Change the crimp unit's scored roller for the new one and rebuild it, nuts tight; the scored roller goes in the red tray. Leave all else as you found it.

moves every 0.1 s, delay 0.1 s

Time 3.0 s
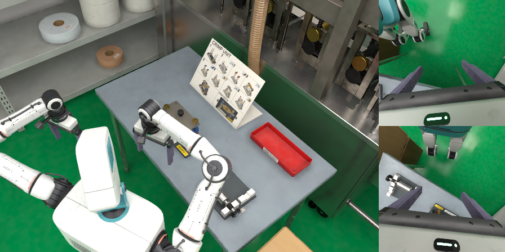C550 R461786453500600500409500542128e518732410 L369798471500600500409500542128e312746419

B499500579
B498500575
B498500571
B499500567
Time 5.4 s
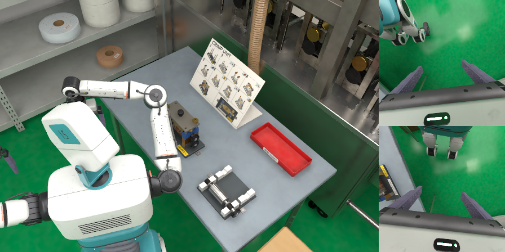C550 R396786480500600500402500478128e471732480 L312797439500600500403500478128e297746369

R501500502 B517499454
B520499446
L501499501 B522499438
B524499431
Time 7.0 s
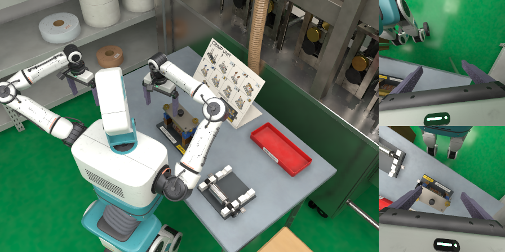C550 R474786514500600500415500553128e527732461 L385798544500600500415500553128e325745505

R499500500 L499500499 B507500478
B503500489
hold
L499500500
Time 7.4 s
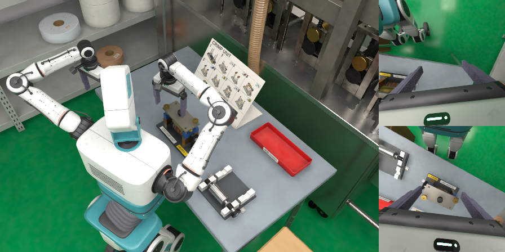C550 R480786514500600500418500558128e529732458 L393798548500600500418500557128e329746511

R499500500 L499500500
hold
hold
R505502496500503500460
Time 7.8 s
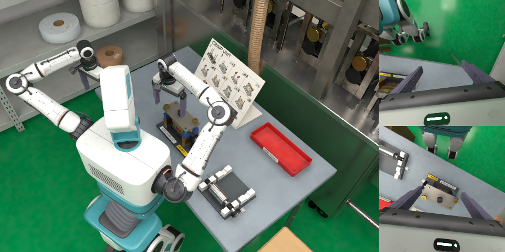C550 R479786514500600500418500558128e529732458 L392798548500600500418500557128e329746511

R511504491500507500460
R518506486500512500460
R523507482500515500500
R526508479500516500460
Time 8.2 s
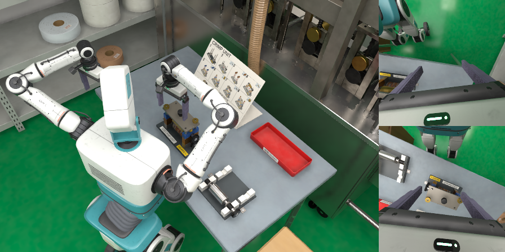C550 R485788509500600500427500568114e536733452 L392798548500600500418500557128e329746511

R527509479500517500460
R527509479499517500462e520501474
R526509479499517500500e518501473
R526509479499517500500e518503473
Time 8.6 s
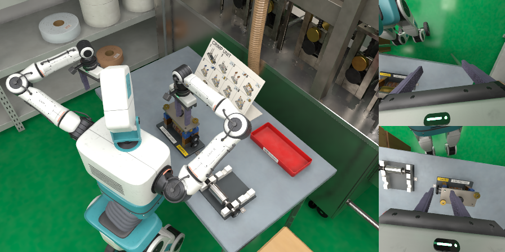C550 R497792500500600500446500584046e545734441 L392798548500600500418500557128e329746511

R527509479500517500500e517504473
R527509479500516500500
R526509479499516500500
R526508479499517500500
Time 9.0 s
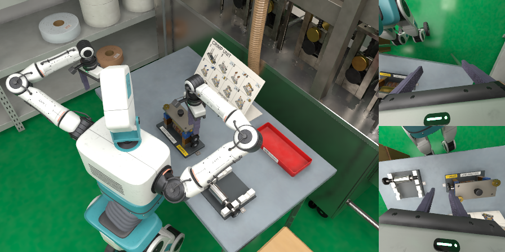C550 R510797490499600500472500596046e553736428 L392798548500600500418500557128e329746511

R526508479500517499500
R526509479500516499500
R524508481499515500500e508507473
R519506486499512500500
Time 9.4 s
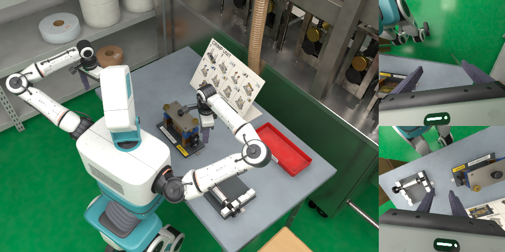C550 R520800482500600500494500600046e558740416 L392798548500600500418500557128e329746511

R513504490500509500500
R506502495
hold
R500500500
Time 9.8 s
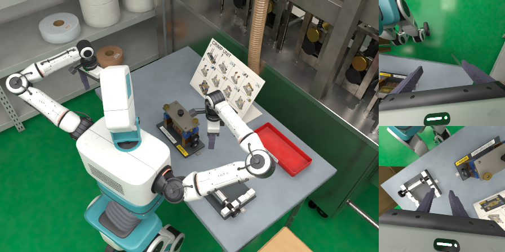C550 R524801478499600500504500600046e559742412 L392798548500600500418500557128e329746511

hold
hold
hold
L501502501499501498500
L502504503498502496500
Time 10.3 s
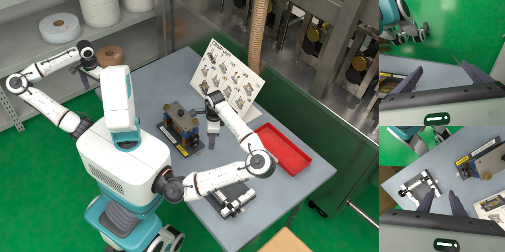C550 R524801478500600500504500600046e559742412 L392798548500600500418500557128e328747511

L504506504498504494500
L506508504497505492500
L509510505497507490500e496527510
L513511506497509489500e498532514
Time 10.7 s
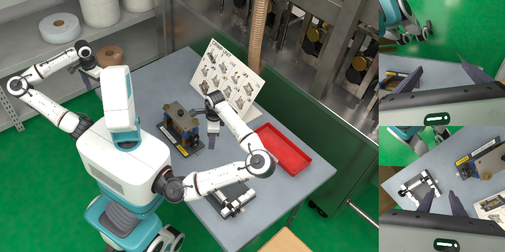C550 R524801478500600500504500600046e559742412 L394801550511599495423511562128e326756514

L518513506496511488500e501535517
L523514506496514488500e505535520
L529513506497517487500e510536525
L536512505498519487500e517536528
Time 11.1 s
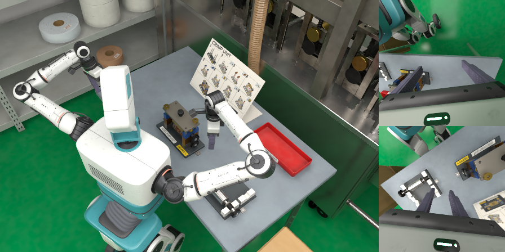C550 R524801478500600500504500600046e559742412 L403806553527595486439528574128e328771523

Re500499499 L542511503499521488500e524532531
L547509500500523489500e529525532
L551504498503526490500e537518534
L553502494504528492500e543513534
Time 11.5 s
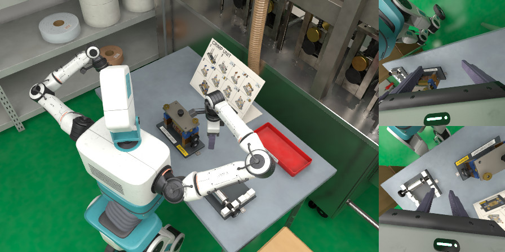C550 R524801478500600500504500600046e559742412 L422810554537589474473537589128e342783537

L554500491506528494500e547505532
L553497489508528495500e548496528
L550495488509528497500e548486524
L545494487511527499500e549479520
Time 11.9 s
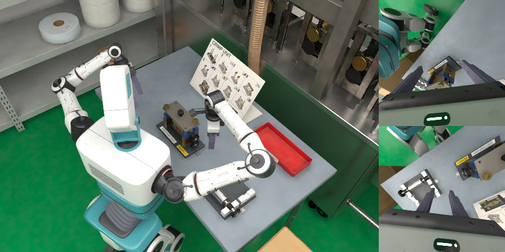C550 R524801478500600500504500600046e559742412 L445810549531589467517529594128e363782550

Re500500500 L541493487513526501500e549475515
L536493489514524503500e548473510
L531493491514522504500e541468504
L525493493513519504500e537469500
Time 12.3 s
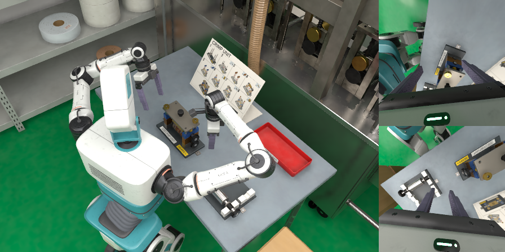C550 R524801478500600500504500600046e559741412 L462807544516596475551513585128e384769555

L521493495513517504500e532472497
L517493497512514504500e527473495
L513494499510511504500e522474493
L510494500509509504500e517479493
